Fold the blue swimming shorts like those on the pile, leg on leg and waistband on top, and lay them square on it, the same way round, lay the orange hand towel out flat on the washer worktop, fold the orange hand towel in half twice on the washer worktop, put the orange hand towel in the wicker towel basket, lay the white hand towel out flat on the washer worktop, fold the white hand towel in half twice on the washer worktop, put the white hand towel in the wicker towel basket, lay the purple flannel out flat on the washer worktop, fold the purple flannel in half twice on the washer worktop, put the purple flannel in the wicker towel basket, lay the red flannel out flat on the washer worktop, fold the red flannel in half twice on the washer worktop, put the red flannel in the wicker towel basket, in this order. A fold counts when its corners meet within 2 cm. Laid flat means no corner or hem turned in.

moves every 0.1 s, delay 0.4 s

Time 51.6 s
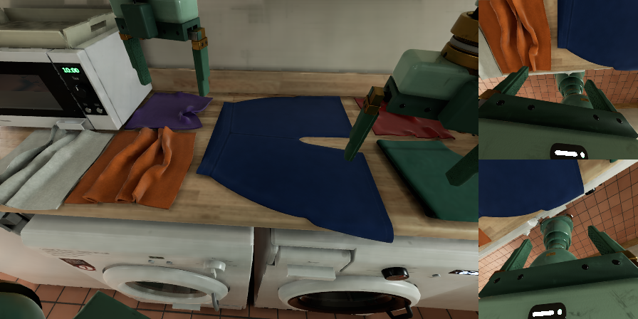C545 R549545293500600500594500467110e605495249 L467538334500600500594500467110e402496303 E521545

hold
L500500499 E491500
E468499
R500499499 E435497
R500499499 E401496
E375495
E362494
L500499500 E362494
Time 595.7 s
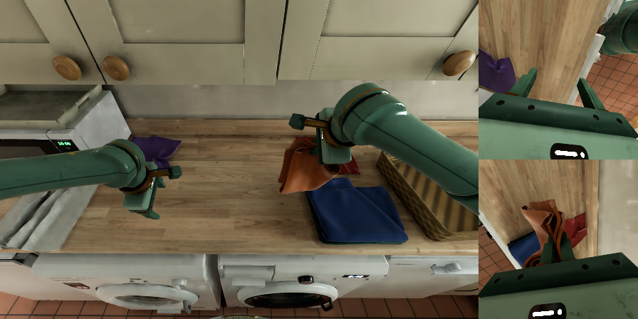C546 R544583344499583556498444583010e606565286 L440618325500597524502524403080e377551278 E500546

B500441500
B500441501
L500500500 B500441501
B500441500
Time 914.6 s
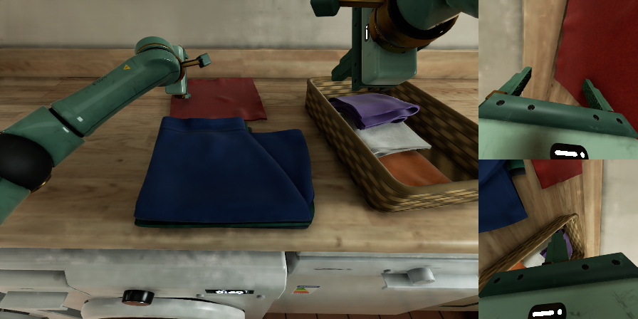C546 R539533335499571571499429571000e602520285 L454562402500550587500587450099e409550296 E500546

B499562501
B499558500
B499552500
B499545500
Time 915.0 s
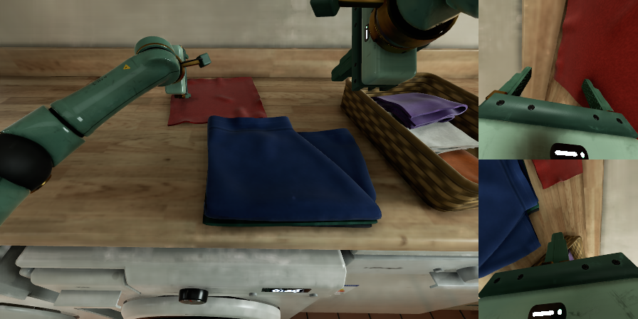C546 R539533335499571571499429571000e602520286 L454562402500550587501587450099e409550297 E500546

B499536500
B499526500
B500515500
hold
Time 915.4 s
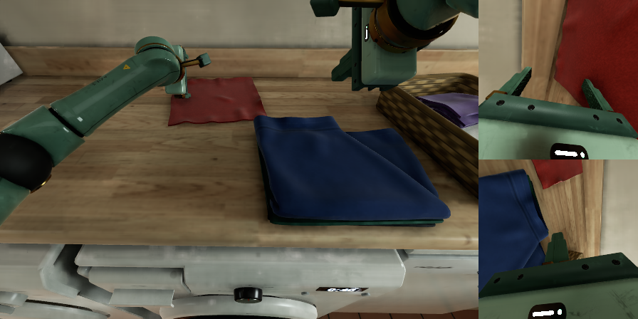C546 R539533335499571571499429571000e606520285 L454562402500550587501587450099e413550297 E500546

hold
hold
hold
L499500500
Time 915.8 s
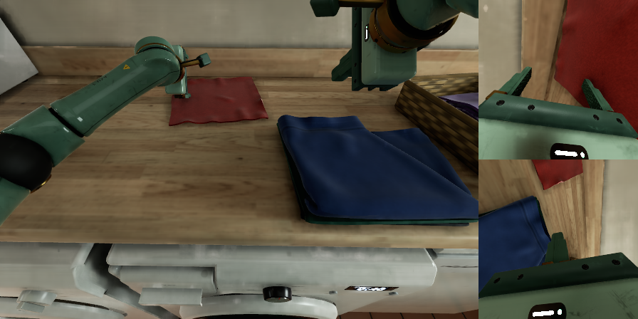C546 R539533335499571571499429571000e606520286 L454562402500550587501587450099e413550297 E500546

B500503500
B500510500
B499519500
B498528500
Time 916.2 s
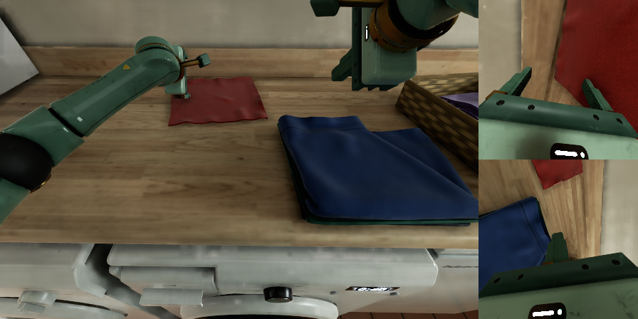C546 R539533335499571571499429571000e606520285 L454562402500550587500587450099e413550297 E500546

L498500499 B498536500
B498543500
B498550500
B498556500
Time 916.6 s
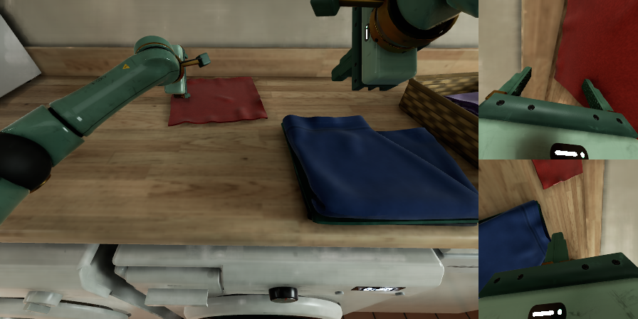C546 R539533335499571571499429571000e603520285 L453562402499550587500587450099e410549296 E500546

B498560500
B498564500
B497566500
B497567499
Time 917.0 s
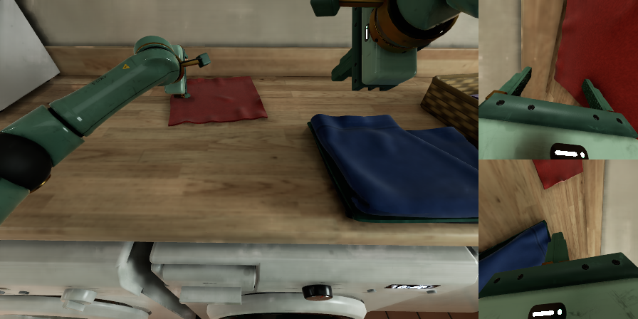C546 R539533335499571571499429571000e602520285 L453562402499550587500587450099e409550296 E500546

B497567500
B497566500
B497563500
B498559500
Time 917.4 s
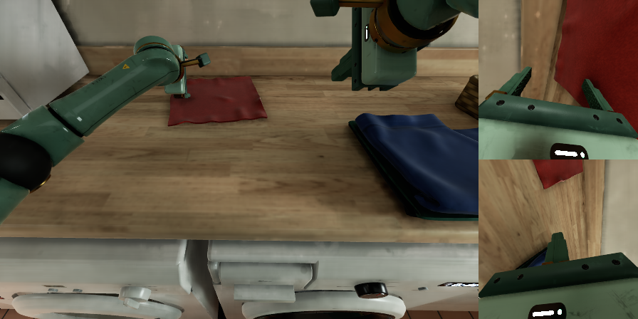C546 R539533335499571571499429571000e602520285 L454562402499550587500587450099e409550296 E500546

B498555500
B498549500
B498542500
B498534500
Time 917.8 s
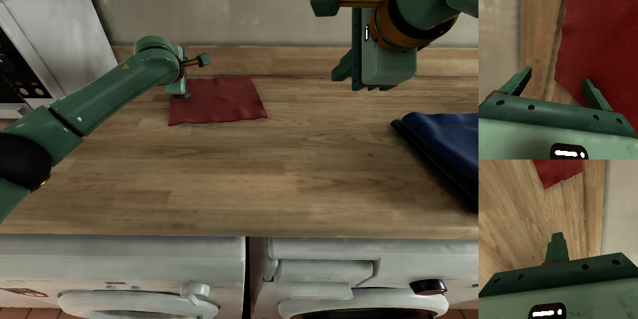C546 R539533335499571571499429571000e606520285 L454562402500550587500587450099e413550297 E500546

B499526500
B500518500
B500509500
hold
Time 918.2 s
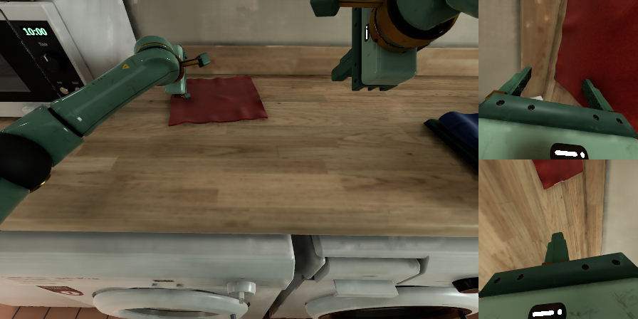C546 R539533335499571571499429571000e604520285 L454562402500550587500587450099e411550296 E500546

hold
hold
hold
R497501503499503503510 L500494497499500500497
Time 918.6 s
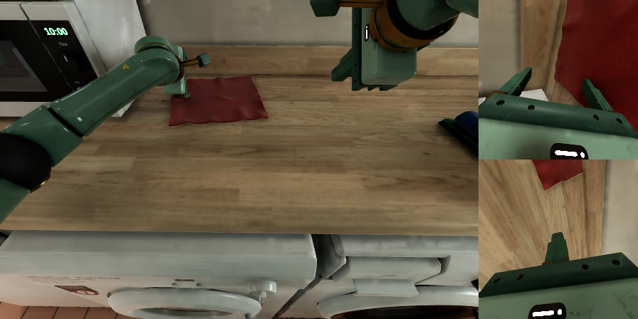C546 R539533335499571571499429571000e606520285 L454562402500550587501587450099e413550296 E500546

R494504507499507506500 L501487494498500500491
R491505510498510509500 L501483491497500500500
R491506510498512510503 L502482488496499499485
R491507509498512511500 L503485486496495494500
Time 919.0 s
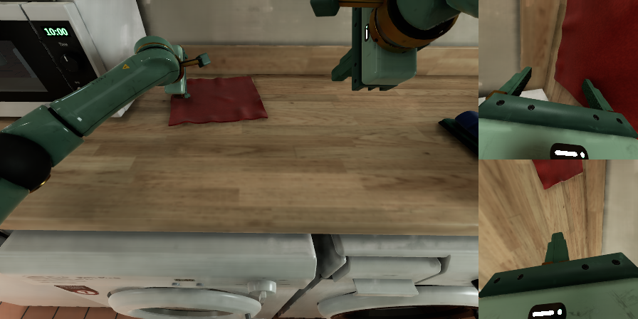C546 R539533336499571570500430571000e605520286 L453562402499550586500586450099e412549297 E500546

R492506508498512510503 L504490485495491490495
R492506507498511510500 L504492484494489488500
R492506506498511510503 L505492482495489487496
R493506506498512510500 L506493481495489487500
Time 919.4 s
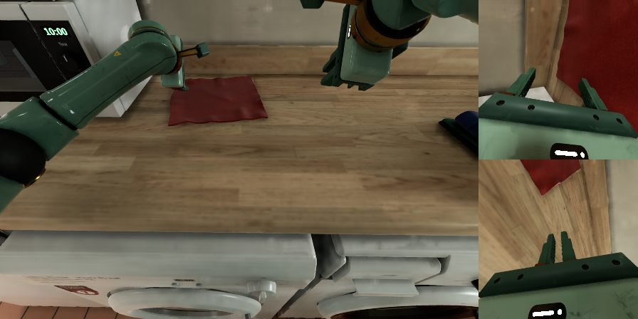C546 R536535340500573568520433572013e601520289 L454556397499554584503584446085e412546297 E500546

R493506506498512509503 L506494481494490487495
R493506505499511509500 L507495481494490487500
R494506505499511510503 L507496480495489487495
R494506504498512510500 L508497480495489487500
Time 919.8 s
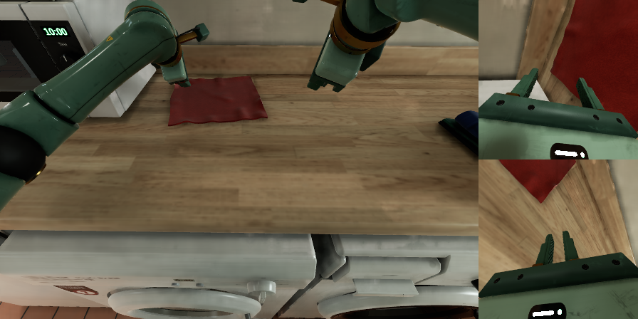C546 R532538343500576565542441569019e597519291 L456552390497560580526577442076e412546297 E500546

R493506504498512510503 L508497480494489487495
R493506505498511510500 L508498481494489487500
R494506506498511509500 L508499482494489488497
R494506506498510508500 L507500483495488489500
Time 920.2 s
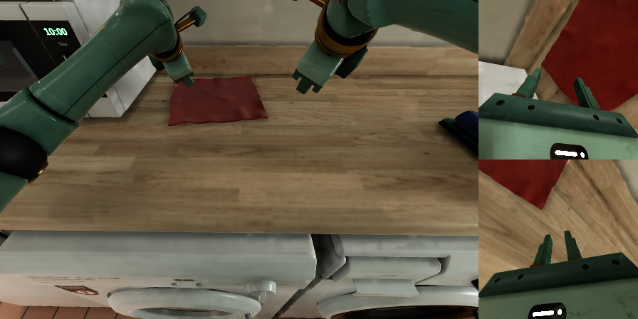C546 R529541346500577563561450561025e594519293 L459551382497567574550566443066e413546297 E500546

R493506505498509508503 L506500484496487490497
R494506505498509508500 L506501484496486490500
R494506506498509507500 L506501484496486490497
R493506506498509507500 L506502485496486491500
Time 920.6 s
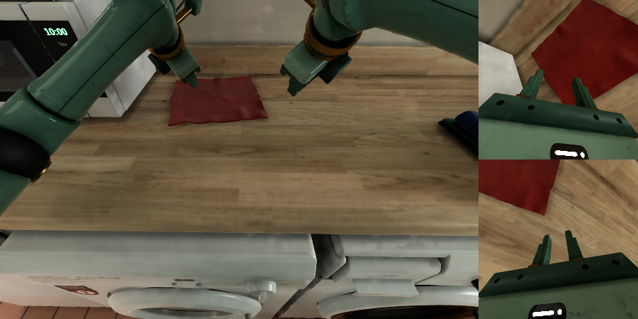C546 R526544349500580560577462551028e591520294 L462550374499573569570550448058e414546298 E500546

R493506506499509507504 L507502485495486491497
R493507505499508507500 L507502485495486491500
R494507505498508507500 L507503485496486491497
R494506506498509507500 L506504485496485491500
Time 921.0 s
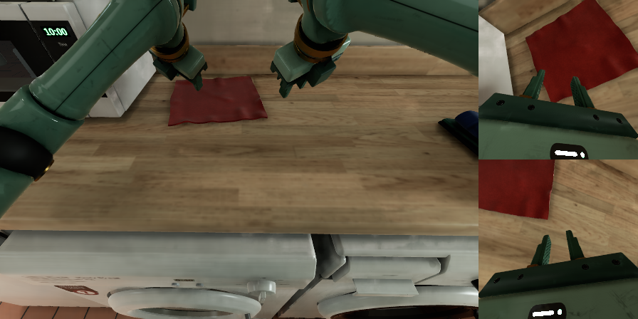C546 R524547351499582557587473541031e588521296 L465551368496576564585536462052e415545298 E500546

R493506506498509507503 L506504485496485490497
R493506506498508507500 L507505485496486490500
R494506506498508507500 L507506486496486491500
R495505505499508506500 L507505488496488492500
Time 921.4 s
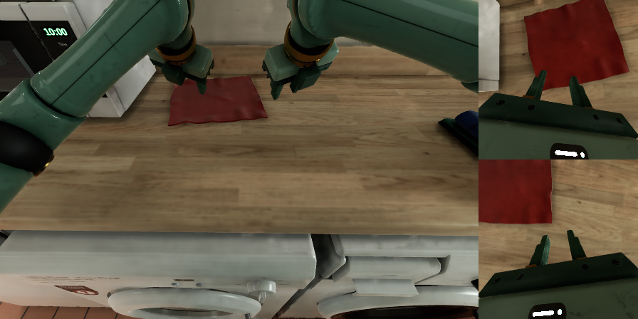C546 R521550354497583555594483530035e586522297 L468552362494581559596522480046e416542299 E500546

R496505504499507505500 L506504490497490493497
R496504503499505504500 L504504492498492494500
R497502502499503503503 L503502494498495496500
L501501497499497498500
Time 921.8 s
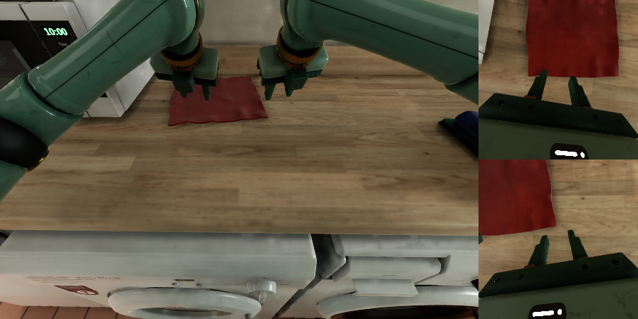C546 R518553357496585553598494518038e583523298 L471555356493585553600508500043e416539299 E500546

hold
hold
R500500499
hold
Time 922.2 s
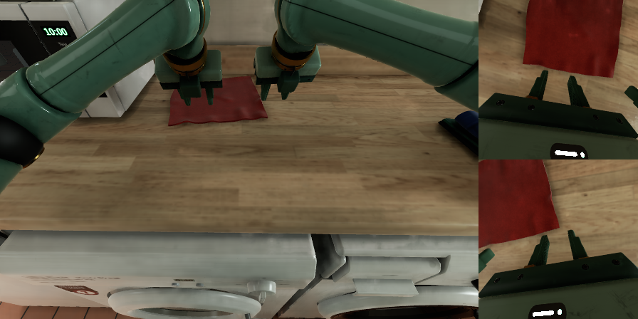C546 R517554359495585552599499511041e582524299 L473556353495587550599500511040e416538299 E500546

hold
hold
hold
hold
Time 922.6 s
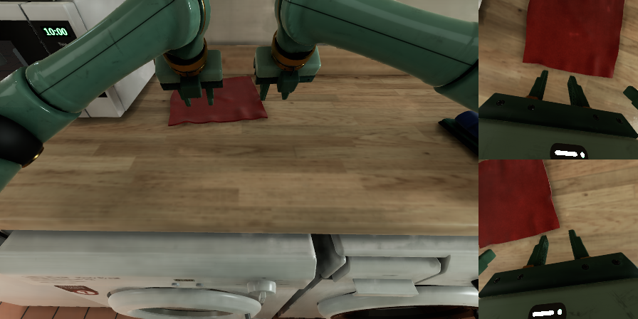C546 R517555358495585552599499511041e582524299 L472556353494587550599500511040e416538299 E500546

R500498499
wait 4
R500500499 L500500499
Re500503499 Le501500498
hold
Re500498498 Le502499497
R500502499e500496497 Le502499496
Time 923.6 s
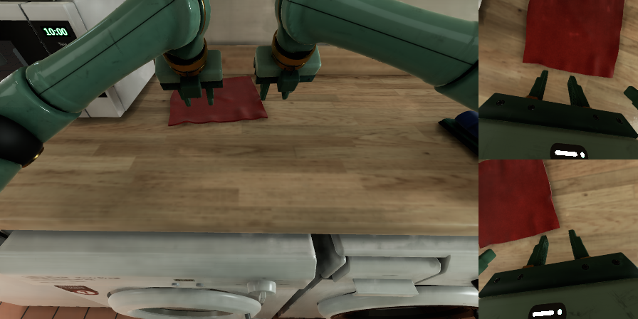C546 R517554358495585552599499511041e582524299 L473557353494587550599500511040e416538299 E500546

Re499495496 L500500500e502497494
Re499495496 Le502497494
Re499494495 Le502497493
Re499494495 Le502496492
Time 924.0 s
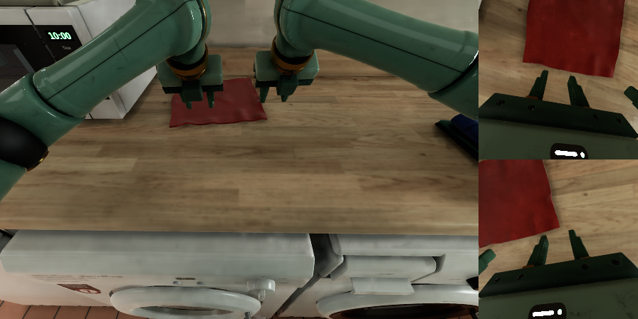C546 R517558360495585552599499511041e581527299 L472560355494587550599500511040e416541299 E500546

Re499493494 L500500499e502495492
R500500499e499492494 Le502494491
Re498491493 Le502493491
Re498491493 Le502492490
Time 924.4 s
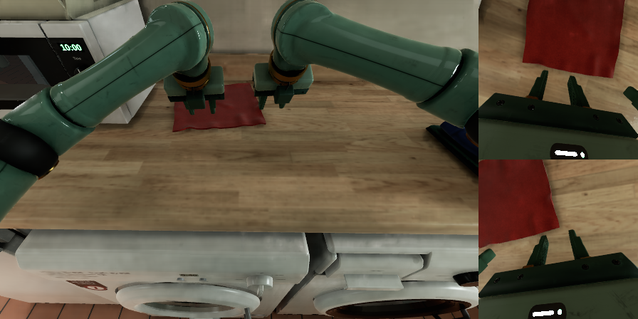C546 R517564363495585552599499511041e581531301 L473566358494587550599500511040e417546300 E500546

Re498491493 Le502491490
R500500499e498490493 Le502490490
Re498490493 Le502490490
Re497490493 Le502489491
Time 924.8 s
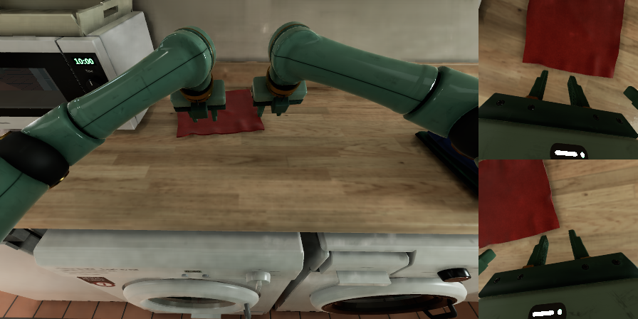C546 R516573368495585552599499511041e580536302 L472576362494587550599500511040e418552300 E500546

Re497490493 Le502489491
Re497490493 Le503489491
R500499499e497490493 Le503488491
Re497489493 Le503487492
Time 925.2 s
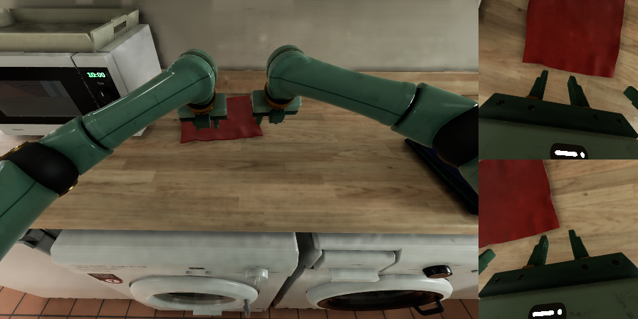C546 R516583372495585552599500511041e578541304 L472585366494587550599500511040e418557300 E500546

Re497489494 Le503487492
R500499499e497490494 Le503487492
Re496490494 Le503486493
Re496489494 Le503486493
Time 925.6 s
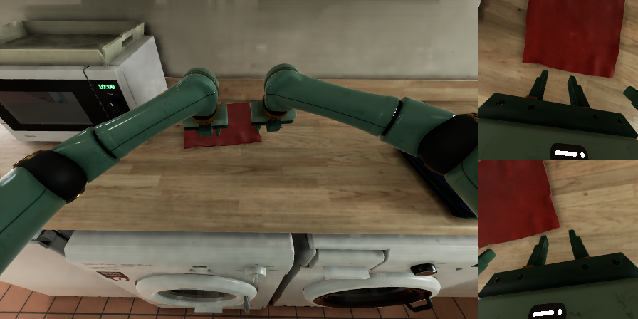C546 R516592375495586552599500511041e577546304 L472595370494587550599500511040e420561299 E500546

R500499499e496489494 Le504487493
Re496489494 Le504486493
R500499499e496490495 L500499499e504487494
Re497491496 L500498500e503489495
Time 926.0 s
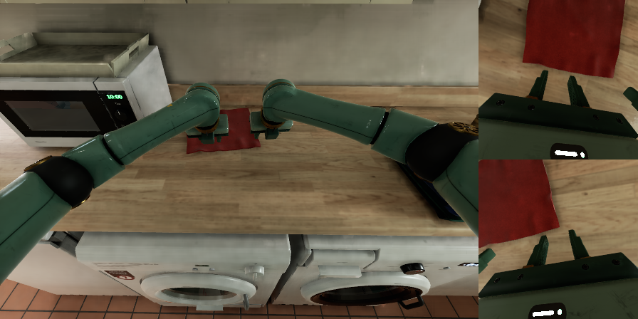C546 R516600378494586552599500511041e575551305 L472602373494587550599500511040e420565300 E500546

Re498494497 Le503492497
Re498495497 L500498499500500500500e502493497
R500498499 L500498499e502494498
Le502495498
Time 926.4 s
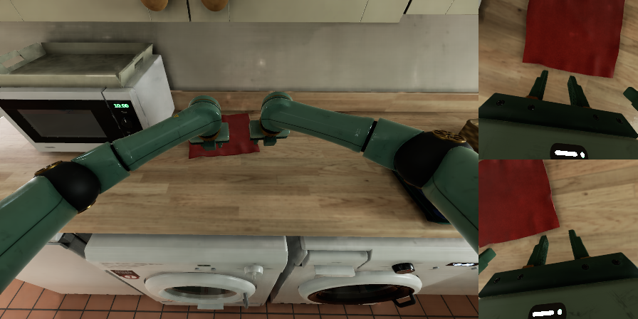C546 R516609381494586551599500511041e572554305 L472611375494587550599500511040e423567299 E500546

hold
hold
hold
hold
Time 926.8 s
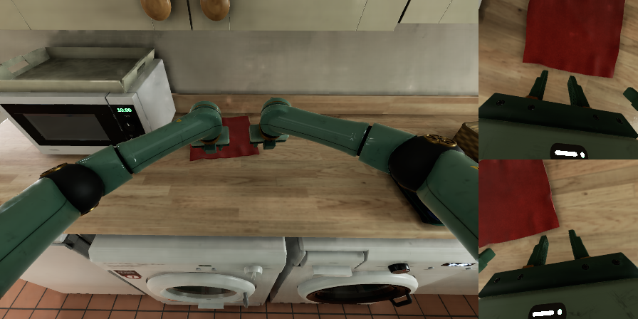C546 R516613381494586551599500511041e571556305 L472615376494587549599500511040e423568299 E500546

hold
B500501500
B504506500
B509514500
B513521500
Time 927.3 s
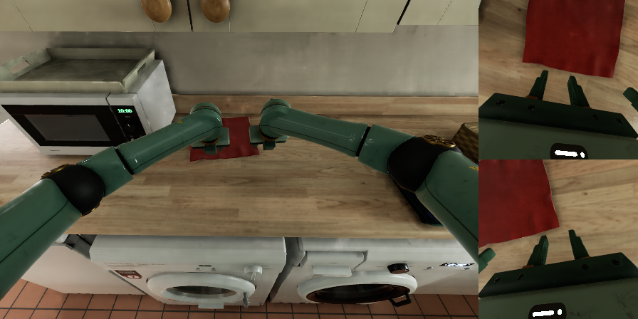C546 R516613382494586552599500511041e571556305 L472615376494587550599500511040e423568299 E500546

B516525500
B516524500
B513520499
B507512499
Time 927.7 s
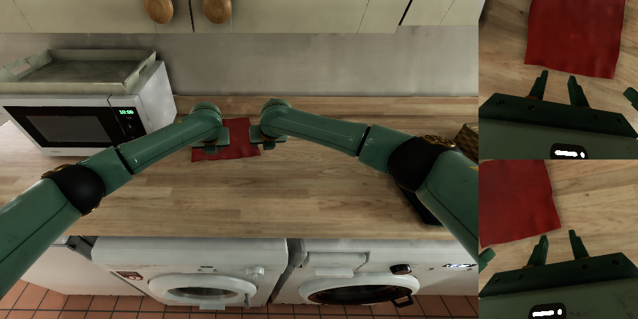C546 R516613382494585552599500511041e569556306 L472615376494587550599500511040e421568300 E500546

hold
hold
hold
hold
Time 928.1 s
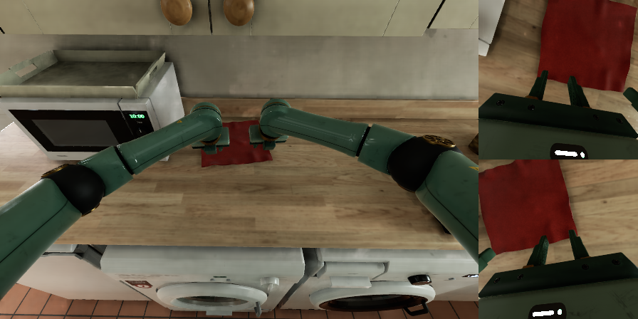C546 R516613381495586551599500511041e572556305 L472615376495587549599500511040e424568298 E500546

hold
hold
hold
hold
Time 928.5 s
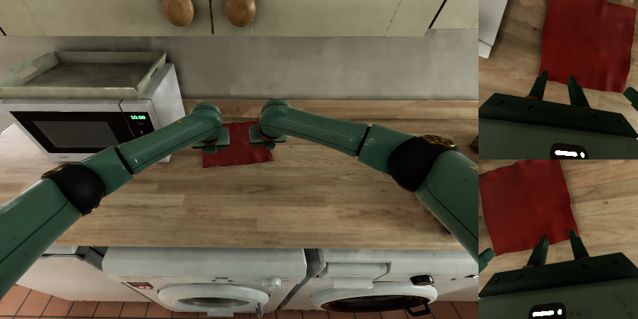C546 R516613382494585552599500511041e571556305 L472615376494587550599500511040e423568299 E500546

hold
R500504501 L500504501
R500508503 L500508502
R500513504499499500500 L500512503500499500500
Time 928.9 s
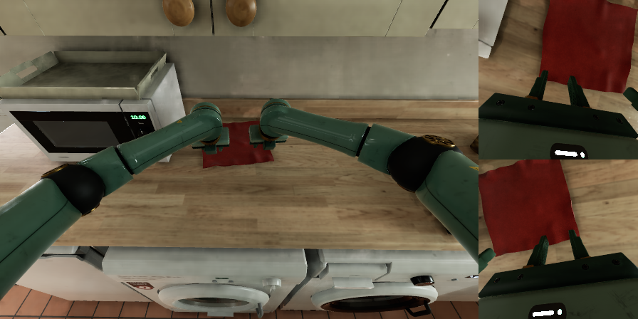C546 R516613382494585552599500511041e571556305 L472615376494587550599500511040e423568299 E500546

R500516504 L500514504
R500517504500499500500 L500515504501499500500
R500516504500499500500 L500516503501499500500
R501516504500499500500 L500516503501499500500
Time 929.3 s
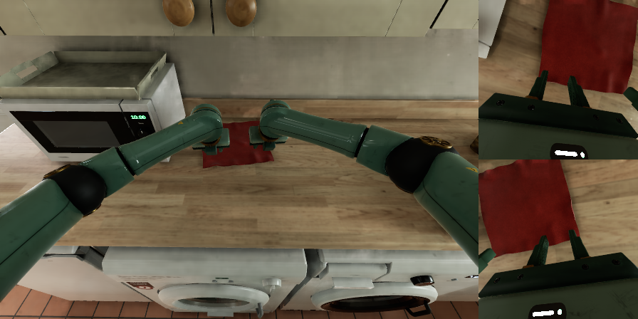C546 R516615383494586551599500511041e569557305 L472617377494587550599500511040e425569299 E500546

R500516504 L500516503501499500500
R500514503501499500500 L500514502
R500512501 L500512501502500500500
R500509501 L500509501
